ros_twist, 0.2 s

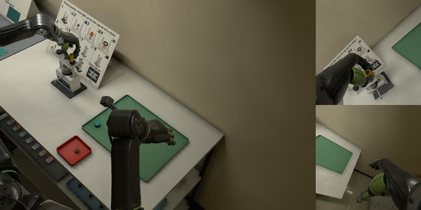R 418 -325 1227, 0 0 -100, 100 0 0, 96, tips 15 -12 123, 21 106 124, 4 106 125, -13 107 122, -28 104 102. L 542 333 1048, 0 0 -100, -100 -3 0, 13, tips 16 -33 124, 24 -59 126, 6 -61 125, -10 -43 56, -22 -42 51. Base. Camera 9 -709 2017, 50 46 -74, 75 -65 11

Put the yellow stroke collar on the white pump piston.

right_twist: {linear: {x: 0.000, y: 0.000, z: 0.000}, angular: {x: 0.00, y: 0.00, z: 0.00}}
right_gripper: {position: 0.096}
right_thumb: {thumb_x: 0.000, thumb_y: 0.000, thumb_z: 0.000}
right_index: {index_x: 0.000, index_y: 0.000, index_z: 0.000}
right_middle: {middle_x: 0.000, middle_y: 0.000, middle_z: 0.000}
right_ring: {ring_x: 0.000, ring_y: 0.000, ring_z: 0.000}
right_little: {little_x: 0.000, little_y: 0.000, little_z: 0.000}
left_twist: {linear: {x: 0.015, y: 0.214, z: 0.070}, angular: {x: 0.00, y: 0.01, z: 0.31}}
left_gripper: {position: 0.000}
left_thumb: {thumb_x: 0.000, thumb_y: 0.000, thumb_z: 0.000}
left_index: {index_x: 0.000, index_y: 0.000, index_z: 0.000}
left_middle: {middle_x: 0.000, middle_y: 0.000, middle_z: 0.000}
left_ring: {ring_x: 0.000, ring_y: 0.000, ring_z: 0.000}
left_little: {little_x: 0.000, little_y: 0.000, little_z: 0.000}
cmd_vel: {linear: {x: 0.000, y: 0.000}, angular: {z: 0.00}}
